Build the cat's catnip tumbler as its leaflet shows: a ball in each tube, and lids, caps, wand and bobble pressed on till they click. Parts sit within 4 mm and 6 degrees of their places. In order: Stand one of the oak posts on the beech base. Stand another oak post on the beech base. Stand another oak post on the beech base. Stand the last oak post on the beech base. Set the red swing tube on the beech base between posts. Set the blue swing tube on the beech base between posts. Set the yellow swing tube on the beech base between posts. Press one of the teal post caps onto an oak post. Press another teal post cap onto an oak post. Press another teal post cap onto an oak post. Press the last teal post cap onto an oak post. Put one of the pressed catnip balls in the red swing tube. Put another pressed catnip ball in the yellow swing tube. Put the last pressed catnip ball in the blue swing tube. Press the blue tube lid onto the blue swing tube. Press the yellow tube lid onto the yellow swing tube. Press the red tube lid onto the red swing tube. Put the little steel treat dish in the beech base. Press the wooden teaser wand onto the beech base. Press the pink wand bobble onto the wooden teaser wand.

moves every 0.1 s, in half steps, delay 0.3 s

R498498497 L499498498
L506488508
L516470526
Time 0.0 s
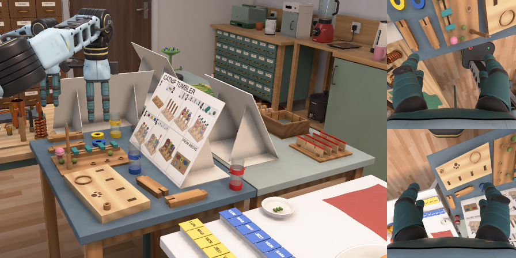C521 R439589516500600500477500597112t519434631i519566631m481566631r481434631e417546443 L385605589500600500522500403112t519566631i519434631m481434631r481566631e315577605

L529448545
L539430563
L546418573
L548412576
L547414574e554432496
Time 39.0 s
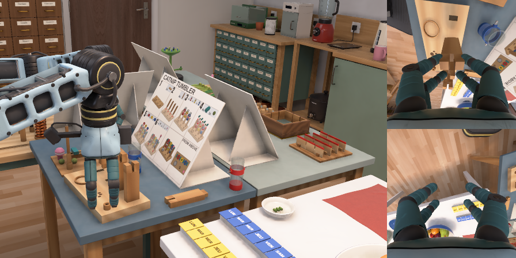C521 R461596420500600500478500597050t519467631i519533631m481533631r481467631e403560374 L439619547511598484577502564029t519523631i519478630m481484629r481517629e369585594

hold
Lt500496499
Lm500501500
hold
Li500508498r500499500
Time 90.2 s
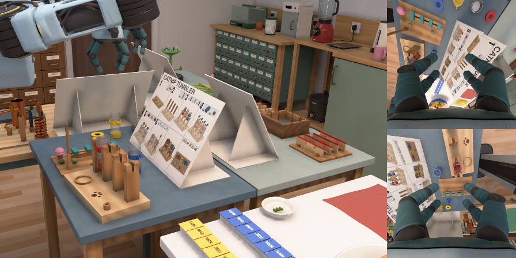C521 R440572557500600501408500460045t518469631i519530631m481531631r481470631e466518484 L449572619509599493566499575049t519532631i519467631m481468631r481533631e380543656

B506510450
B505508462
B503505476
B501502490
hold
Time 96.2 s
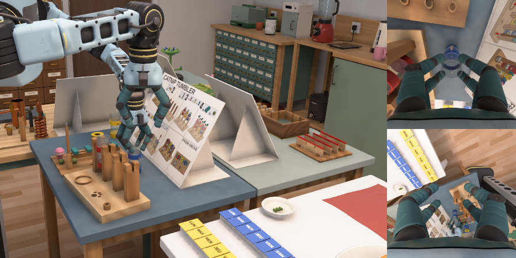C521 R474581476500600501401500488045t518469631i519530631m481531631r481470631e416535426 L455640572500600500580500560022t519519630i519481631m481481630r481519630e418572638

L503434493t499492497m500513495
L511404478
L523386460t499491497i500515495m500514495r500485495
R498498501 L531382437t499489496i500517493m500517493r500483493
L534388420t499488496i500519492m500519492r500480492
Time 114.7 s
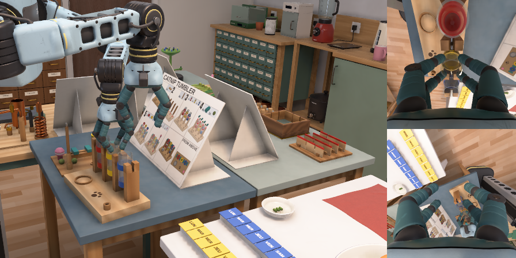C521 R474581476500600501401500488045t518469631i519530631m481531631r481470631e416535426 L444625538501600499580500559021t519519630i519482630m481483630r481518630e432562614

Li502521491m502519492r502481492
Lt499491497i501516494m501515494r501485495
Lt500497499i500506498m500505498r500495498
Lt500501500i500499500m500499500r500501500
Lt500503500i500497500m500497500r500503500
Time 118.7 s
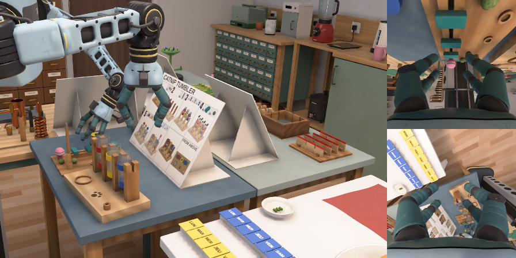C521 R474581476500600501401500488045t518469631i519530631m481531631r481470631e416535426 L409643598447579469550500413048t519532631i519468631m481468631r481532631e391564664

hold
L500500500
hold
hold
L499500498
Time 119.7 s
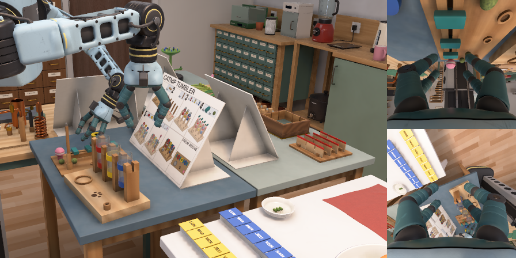C521 R474581476500600501401500488045t518469631i519530631m481531631r481470631e416535426 L409644598447579469550500413048t519532631i519468631m481468631r481532631e392564664

L491546501
L492540499t500494500i500506500m500506500r500494500
L493524497t500497500i500505499m500505499r500495499
Lt500486497i500522494m500522494r500478494
L497504500t500495500i500505500m500505500r500494500
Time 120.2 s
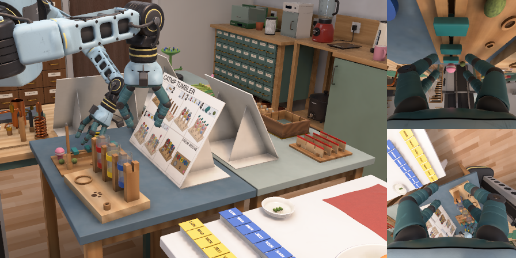C521 R474581476500600501401500488045t518469631i519530631m481531631r481470631e416535426 L408648598447579469551500414048t519532631i519468631m481468631r481532631e392566663

Lt500501501i500499501m500504501r500496501
Lt500493499i500511498m500506499r500494499
Lt500480493i500532488m500526489r500474489
Lt499469485i500546473m500540474r500460474
L497496500t499468485i500547471m500534476r500466476
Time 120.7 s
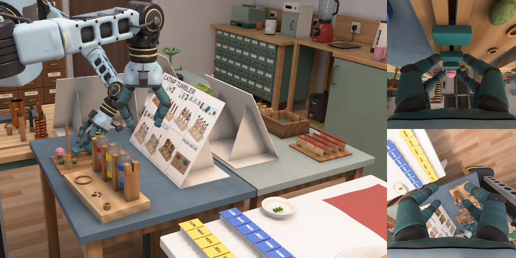C521 R474581476500600501401500488045t518469631i519530631m481531631r481470631e416535426 L407652598447579469551500414037t519527631i519473631m481480630r481520630e392567662

L498476501502498499500t500467484i500549468m500527480r500473480
L502452499503494498500i500550468
L512424489508482494500e492460520
L527404476513470494500
L547396459516456491500
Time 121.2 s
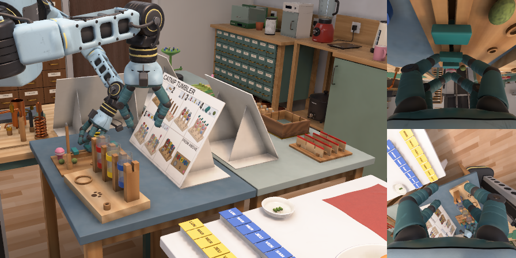C521 R474581476500600501401500488045t518469631i519530631m481531631r481470631e416535426 L407651598447579469551500414033t518523630i519474631m481495625r481505625e392567662

L563398444518444490500
L574408431516436489500
L580418422515430487500
L578428416511426488500
L574436411506424488500
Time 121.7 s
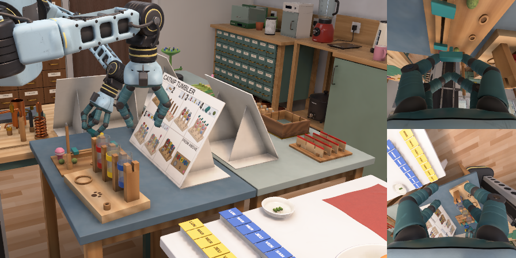C521 R474581476500600501401500488045t518469631i519530631m481531631r481470631e416535426 L413635593457584466566504425033t519523630i519475631m481495625r481505625e391559666

L569444407502424489500
L565448401498424490500
L563454395493424490500
L558458388489424491500
L553466380483424490500
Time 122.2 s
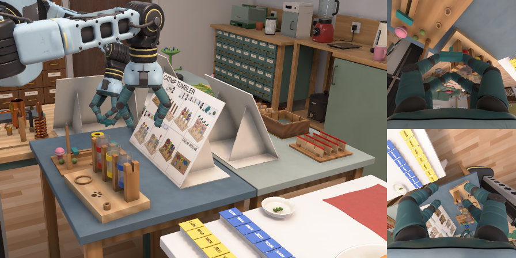C521 R474581476500600501401500488045t518469631i519530631m481531631r481470631e416535426 L430619577484590460594502467033t519523630i519475631m481495625r481505625e400558662

L546472375480426492500e563540419
L542480368475432493500e558548405
L535490368474438494500e550554397
L527510381477448494500e531558402
L518528404479458495500
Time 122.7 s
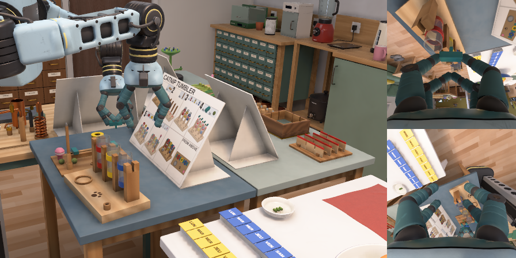C521 R474581476500600501401500488045t518469631i519530631m481531631r481470631e416535426 L445610552515588454597496525033t519523630i519475631m481495625r481505625e413564650

L509540440
L502544472492486496500
L498532494
hold
L497508502
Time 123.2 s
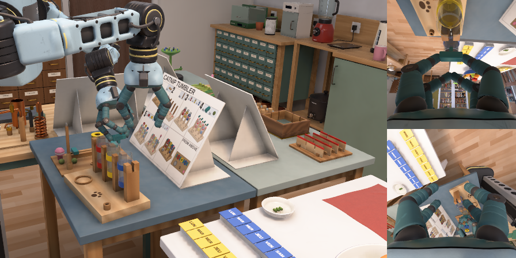C521 R474581476500600501401500488045t518469631i519530631m481531631r481470631e416534426 L451612530533580451583500556033t519523630i519474631m481495625r481505625e420575631

hold
hold
Lt499468485
hold
hold
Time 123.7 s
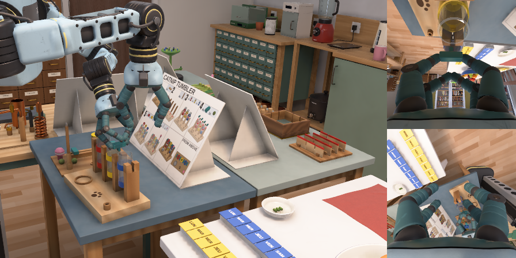C521 R474581476500600501401500488045t518469631i519530631m481531631r481470631e416534426 L451617528537579451581500559033t519523630i519474631m481495625r481505625e418578630

hold
hold
hold
L497498502
hold
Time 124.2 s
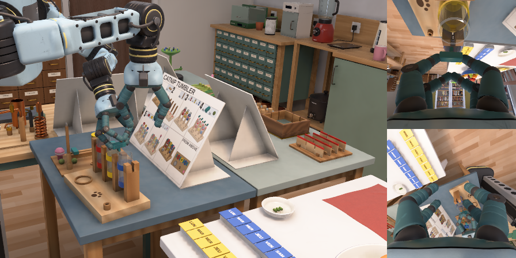C521 R474581476500600501401500488045t518469631i519530631m481531631r481470631e416534426 L451617528537579451581500559033t518523630i519475631m481495625r481505625e418578630

hold
hold
hold
Lt501469486i499549467
hold
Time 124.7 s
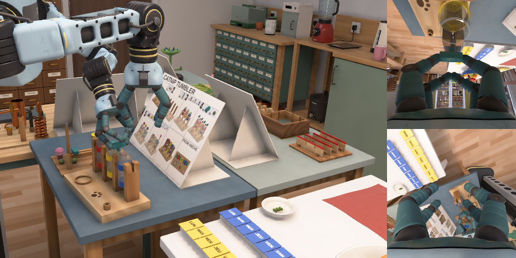C521 R474581476500600501401500488045t518469631i519530631m481531631r481470631e416534426 L451617528537579451581500559033t518523630i519475631m481495625r481505625e418578630

hold
hold
hold
L501506504497496502500
L503512508495494503500
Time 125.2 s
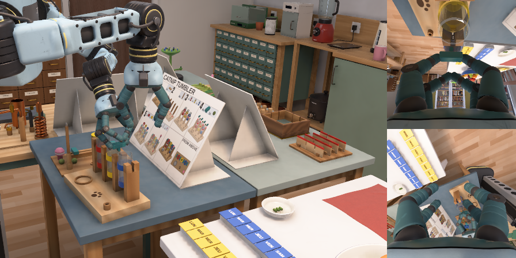C521 R474581476500600501401500488045t518469631i519530631m481531631r481470631e416534426 L451617528537579451581500559033t519523630i519475631m481495625r481505625e418578630

L503520508
L501522504
L500522503
L498520501500498500500
L498518501
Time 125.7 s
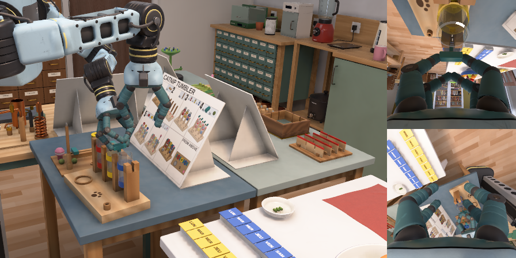C521 R474581476500600501401500488045t518469631i519530631m481531631r481470631e416534426 L452618528537579450579502561033t519523630i519475631m481495625r481505625e417579631

L498516501
L497514502
L497518502
hold
hold
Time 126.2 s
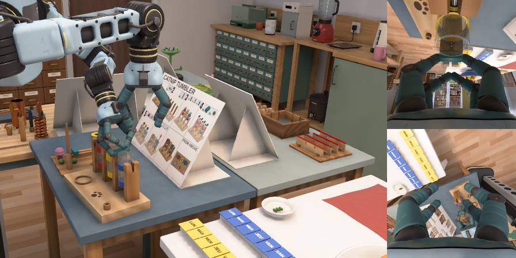C521 R474581476500600501401500488045t518469631i519530631m481531631r481470631e416534426 L452622528537578450579502562033t519523630i519475631m481495625r481505625e416580631

Lt500467484i500549469
hold
hold
hold
hold
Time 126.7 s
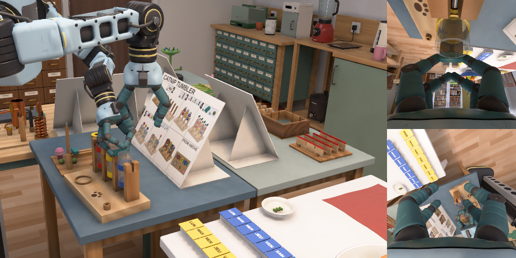C521 R473581476500600501401501488045t518469631i519530631m481531631r481470631e416534426 L452623529537578450579502562033t519524630i519475631m481495625r481505625e415580631

hold
L500508500
L500500500e506494501
L500494500
L498490501
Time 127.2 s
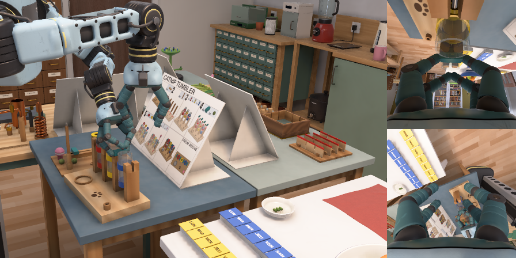C521 R473581476500600501401500488045t518469631i519530631m481531631r481470631e416534426 L452623529537578450579502562033t518523630i519475631m481495625r481505625e415580631

L498490501
L497490502
hold
hold
hold
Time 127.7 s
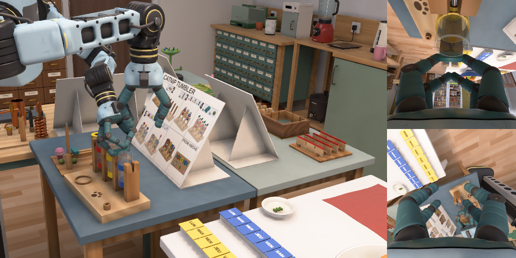C521 R474581476500600501401500488045t518469631i519530631m481531631r481470631e416535426 L452622528537579451578502562033t519523630i519474631m481495625r481505625e416580631

hold
hold
hold
hold
L497504502
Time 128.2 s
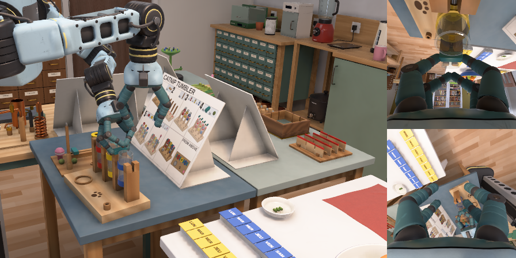C521 R474581476500600501401500488045t518469631i519530631m481531631r481470631e416535426 L452621529537579450579502562033t519523630i519474631m481495625r481505625e416579631

L497508502t500475489i500540479m500521486r500479486
L497508502t500491498i500515496m500508496r500492496
Lt500501500i500499500m500499500r500501500
L498502501t500503500i500497500m500497500r500503500
Lt500505500i500496500m500495500r500505500
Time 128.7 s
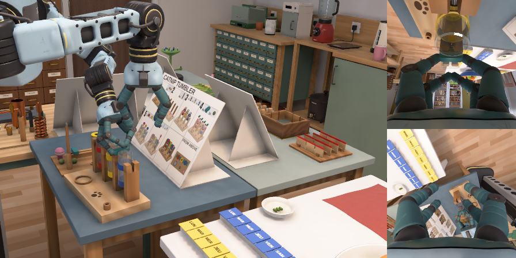C521 R474581476500600501401500488045t518469631i519530631m481531631r481470631e416535426 L452622529537578450579502562033t519523630i519474631m481495625r481505625e416580631

Lt500510501i500492500m500482504r500519504
Lt500510501m500479505r500521505
Lt500504501i500498500m500481505r500519505
Lt500499500m500488502r500512502
Lm500493501
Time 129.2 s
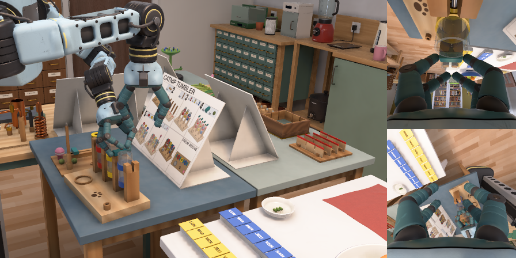C521 R474581476500600501401500488045t518469631i519530631m481531631r481470631e416535426 L452623528537579450579502562044t519529630i519469631m481489626r481511626e416580631

L497494502
L498470504503504500500r500502500
L497444510504508499500
L497430531508520501500m500499500
L495432559514532502500
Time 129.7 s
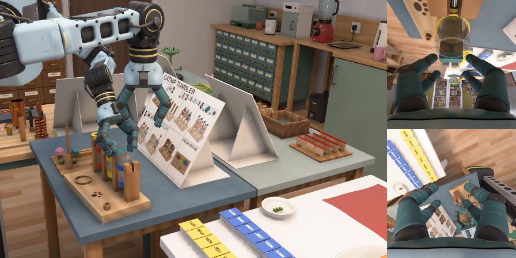C521 R474581476500600501401500488045t518469631i519530631m481531631r481470631e416535426 L452623529537579450579502562050t519533631i519467632m481469631r481531631e416580631

L491452592520546503500
L488476616522556504500e484426589
L482502625522562504500e468434591
L478518625521568505500
L473528619516570506500
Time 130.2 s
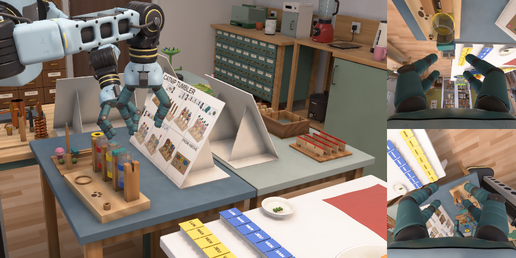C521 R474581476500600501401500488045t518469631i519530631m481531631r481470631e416535426 L451611536528582451587499549049t519533631i519467632m481468631r481532631e418571638

L469536612513572508500
L465540607509574509500
L460544604504574509500
L455548600500574510500
L451552598497574510500
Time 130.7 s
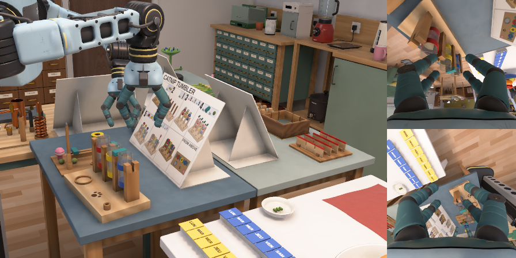C521 R474581476500600501401500488045t518469631i519530631m481531631r481470631e416535426 L447615561504589455600498504049t519533631i519467632m481468631r481532631e410561654

L445556595492572510500
L439558594489572512500
L433562593486570512500
L430566591485566513500
L431566583484556511500
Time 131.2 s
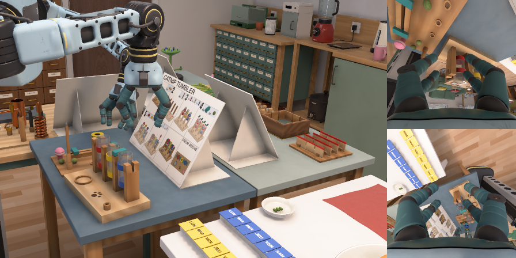C521 R474581476500600501401500488045t518469631i519530631m481531631r481470631e416535426 L437625582476589461588503453049t519533631i519467632m481468631r481532631e402560660

L437562571484546511500
L451554552487534509500
L466542536492524506500
L479526519
L490512510498506501500
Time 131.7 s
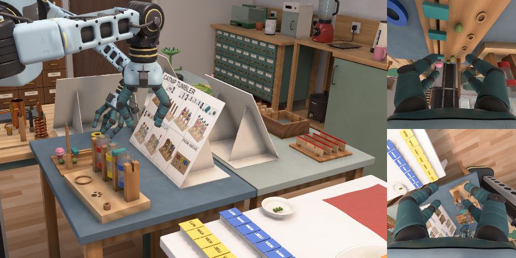C521 R474581476500600501401500488045t518469631i519530631m481531631r481470631e416535426 L423638599452581467559502420049t519533631i519467632m481468631r481532631e396562663

hold
hold
L497500500
hold
hold
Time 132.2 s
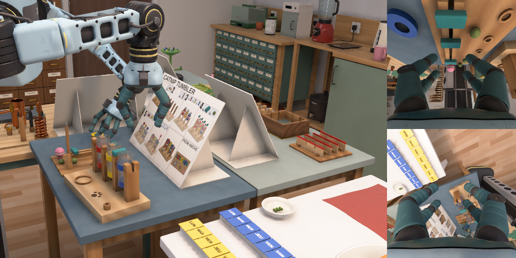C521 R474581476500600501401500488045t518469631i519530631m481531631r481470631e416535426 L419643604447579469551500414049t519533631i519467632m481468631r481532631e395564663

hold
hold
L499500498
hold
hold
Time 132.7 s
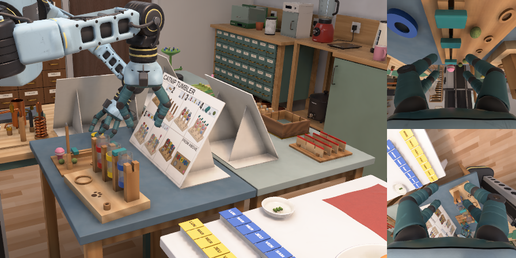C521 R474581476500600501401500488045t518469631i519530631m481531631r481470631e416535426 L419643604447579469551500414049t519533631i519467632m481468631r481532631e395564662

hold
hold
hold
L497520502
L492538503
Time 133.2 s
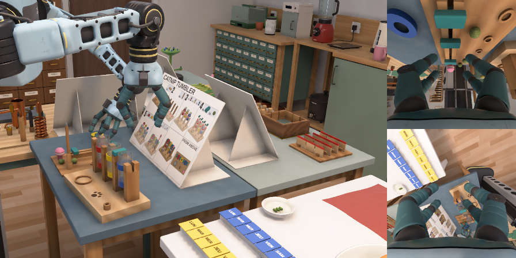C521 R474581476500600501401500488045t518469631i519530631m481531631r481470631e416535426 L419644604447579469551500414049t519533631i519467632m481468631r481532631e395564662

L491546501
L493540500500500497500t500494500i500506499m500506500r500494500
L494526499t500496500i500503499m500503500r500497500
Lt500491499i500515497m500514498r500486498
Lt500496500i500504500m500504500r500496500
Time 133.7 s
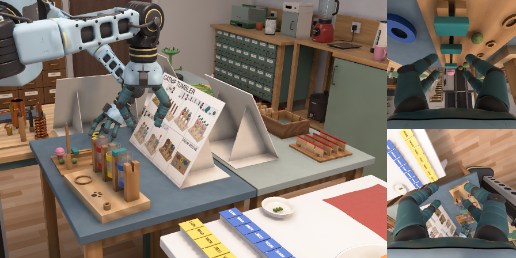C521 R474581476500600501401500488045t518469631i519530631m481531631r481470631e416535426 L418648604446578469551500414049t519533631i519467632m481468631r481532631e395566661

Lt500495500i500504500m500504500r500496500
Lt500501500i500498501m500503501r500497501
Lt500489497i500518495m500517495r500484495
Lt500477491i500537484m500534484r500467484
L498496501t500468484i500548471m500542472r500459472
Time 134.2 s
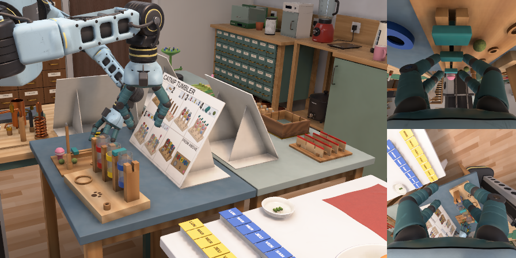C521 R474581476500600501401500488045t518469631i519530631m481531631r481470631e416535426 L418652604447579469550500414037t519526631i519473631m481476630r481524630e395567661

L498478501i500546472m500530479r500470479
L499454498503494498500t500467485i500548470m500526482r500474482
L502426489509482496500i500548469
L504406475514466492500e477450531
L511398456518452490500
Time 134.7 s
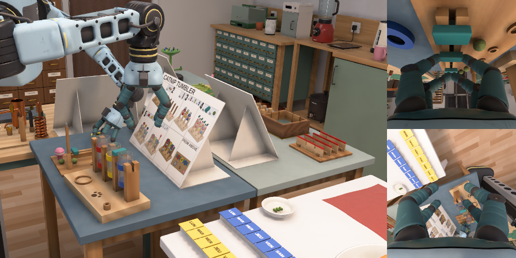C521 R474581476500600501401500488045t518469631i519530631m481531631r481470631e416535426 L418651604447579469550500414033t519524629i519475631m481495624r481505624e395567661

L516400440518440487500
L521408429516434489500
L524418422514430488500
L525430417509428489500
L525438417505428489500
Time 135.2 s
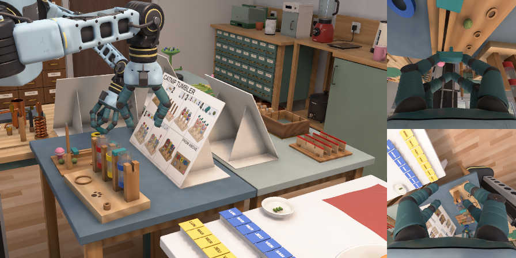C521 R474581476500600501401500488045t518469631i519530631m481531631r481470631e416535426 L420633598461585466570504429033t519524630i519475631m481495625r481505625e391558666

L523444415500428490500
L525450414496428491500
L526454411491426491500
L527460410488426494500
L530464403484428494500
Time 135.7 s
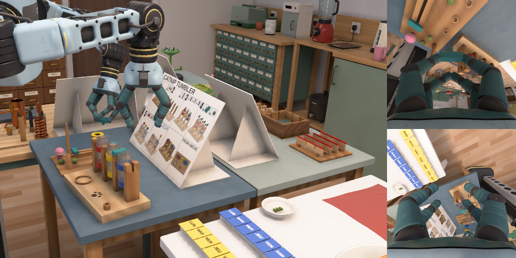C521 R474581476500600501401500488045t518469631i519530631m481531631r481470631e416535426 L426620583485591461594502467033t519524630i519475631m481495625r481505625e392556666

L532468399481430494500e559542449
L535476393478432493500e563554434
L535488390474434494500e557566418
L530508401475444496500e538572422
L524530422478456496500e517568434
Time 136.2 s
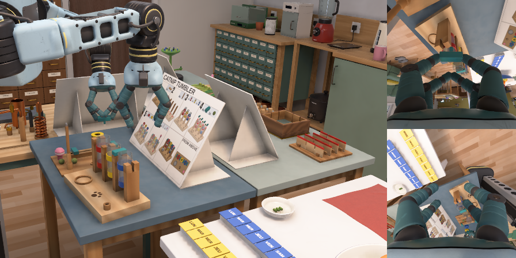C521 R474581476500600501401500488045t518469631i519530631m481531631r481470631e416535426 L434611562514588454597496523033t519524630i519475631m481495625r481505625e402562660

L511542453485472496500e500550458
L504544478e491534480
L499532496
hold
hold
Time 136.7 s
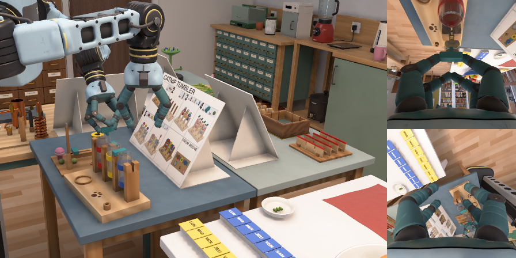C521 R474581476500600501401500488045t518469631i519530631m481531631r481470631e416535426 L440613543534580451582500557033t519524630i519475631m481495625r481505625e410574646

hold
hold
hold
hold
hold
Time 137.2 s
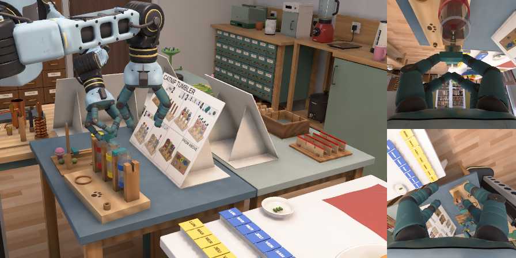C521 R474581476500600501401500488045t518469631i519530631m481531631r481470631e416535426 L441617542536579450581500559033t519524630i519475631m481495625r481505625e408577645

hold
hold
hold
hold
Lt500469486m500526480r500474481
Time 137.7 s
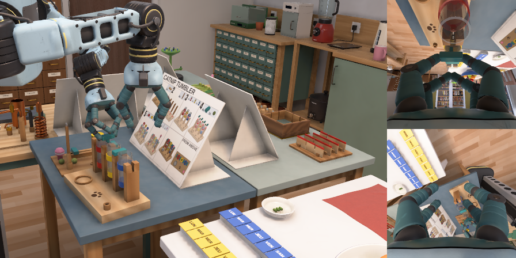C521 R474581476500600501401500488045t518469631i519530631m481531631r481470631e416535426 L441617542536579450581500559033t519524630i519475631m481495625r481505625e408577645

hold
hold
hold
L499506506497498500500
L500512510494498499500
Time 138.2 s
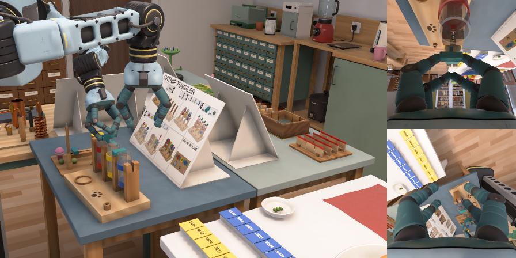C521 R474581476500600501401500488045t518469631i519530631m481531631r481470631e416535426 L441617542536579450581500559033t519524630i519475631m481495625r481505625e408577645

L500518510
L497522507497498500500
L498522504
L498522501
L498518501
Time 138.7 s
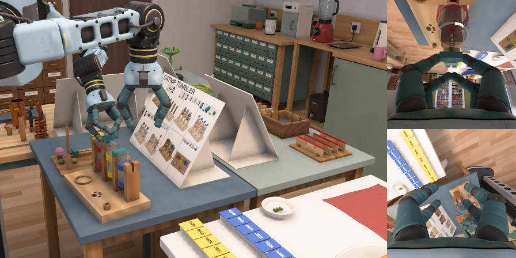C521 R474581476500600501401500488045t518469631i519530631m481531631r481470631e416535426 L441618543537578449580501560033t519524630i519475631m481495625r481505625e406577646

L498516501
L498514501
L497516502i501548468
L498516501
hold
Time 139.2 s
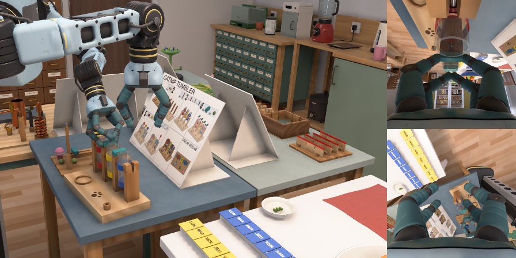C521 R474581476500600501401500488045t518469631i519530631m481531631r481470631e416535426 L441622543537577449580501560033t519524630i519475631m481495625r481505625e405579646

hold
Lt500467485i500547471
hold
hold
L498512501
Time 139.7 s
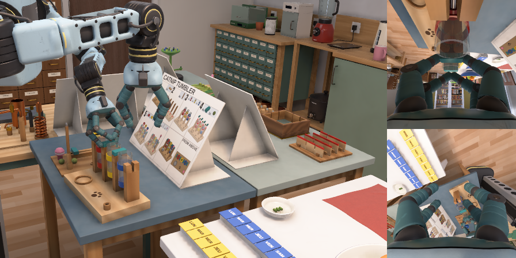C521 R473581476500600501401500488045t518469631i519530631m481531631r481470631e416535426 L441623543537577449580501560033t519524630i519475630m481495625r481505625e405579646

hold
hold
hold
hold
L498506501
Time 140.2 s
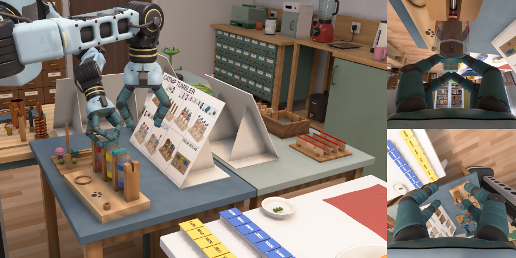C521 R474581476500600501401500488045t518469631i519530631m481531631r481470631e416535426 L441623543537578449580501560033t518524630i519475631m481495625r481505625e405579646

L498500501
L498494501
L498490501
L498490501
hold
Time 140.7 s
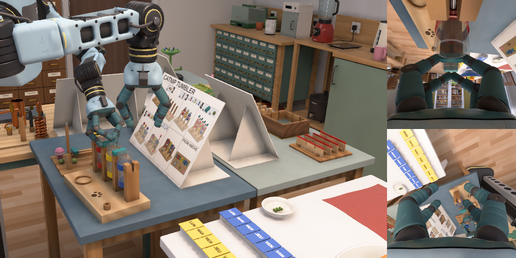C521 R474581476500600501401500488045t518469631i519530631m481531631r481470631e416535426 L441623543537578449580501560033t518524630i519475631m481495625r481505625e405579646

hold
hold
hold
hold
hold
